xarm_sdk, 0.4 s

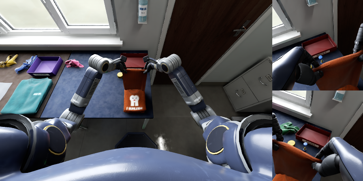R 535 -58 276, 2 38 -92, 100 1 3, 0, tips 15 36 124, 17 52 126, 6 45 63, -10 43 56, -22 42 51. L 535 71 276, 2 -39 -92, -100 0 -2, 0, tips 16 -39 124, 16 -55 126, 7 -45 63, -10 -43 56, -22 -42 51. Base. Head 0 60. Camera 100 0 776, 49 0 -87, 0 -100 0
right.set_servo_cartesian([535.4, -58.1, 276.1, 178.3, -22.5, 91.2])
right.set_gripper_position(0)
right.move_thumb(15.5, 35.6, 124.4)
right.move_index(16.6, 51.9, 125.7)
right.move_middle(6.3, 44.9, 62.9)
right.move_ring(-9.8, 43.1, 55.6)
right.move_little(-22.0, 42.0, 50.9)
left.set_servo_cartesian([535.3, 70.6, 276.0, -178.5, -22.9, -90.3])
left.set_gripper_position(0)
left.move_thumb(16.1, -38.6, 123.8)
left.move_index(16.3, -55.1, 125.9)
left.move_middle(6.7, -44.8, 62.8)
left.move_ring(-9.8, -42.6, 55.8)
left.move_little(-21.8, -41.7, 50.7)
base.move(0.0, 0.0, 0.0)
head.move(0.1, 60.2)

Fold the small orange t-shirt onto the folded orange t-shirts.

right.set_servo_cartesian([568.1, -60.5, 251.0, 175.0, -22.8, 92.2])
right.move_thumb(21.0, 78.4, 99.9)
right.move_index(27.1, 7.7, 94.0)
right.move_middle(6.3, 44.7, 63.0)
right.move_ring(-9.9, 42.6, 55.7)
right.move_little(-21.4, 41.1, 51.4)
left.set_servo_cartesian([567.7, 68.3, 250.8, -174.8, -22.8, -91.9])
left.move_thumb(21.3, -79.0, 99.8)
left.move_index(26.1, -13.1, 97.2)
left.move_middle(6.7, -44.5, 63.3)
left.move_ring(-9.9, -42.3, 56.1)
left.move_little(-21.4, -41.5, 50.9)
